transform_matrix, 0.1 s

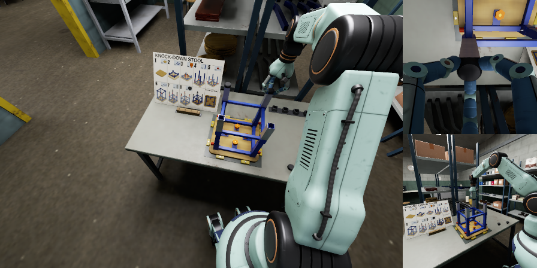R 520 -245 305, -1 2 -100, 82 58 0, 26, tips 0 -22 146, 18 10 145, -18 11 145. Base. Camera 40 196 783, 54 -12 -84, -21 -98 0
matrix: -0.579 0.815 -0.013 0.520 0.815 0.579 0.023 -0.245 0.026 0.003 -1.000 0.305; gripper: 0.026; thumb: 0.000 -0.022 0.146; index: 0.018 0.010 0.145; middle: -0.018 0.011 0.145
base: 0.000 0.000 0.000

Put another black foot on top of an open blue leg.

matrix: -0.579 0.815 -0.017 0.520 0.815 0.579 0.024 -0.245 0.029 0.000 -1.000 0.293; gripper: 0.011; thumb: 0.001 -0.003 0.137; index: -0.006 -0.002 0.131; middle: 0.006 -0.003 0.131
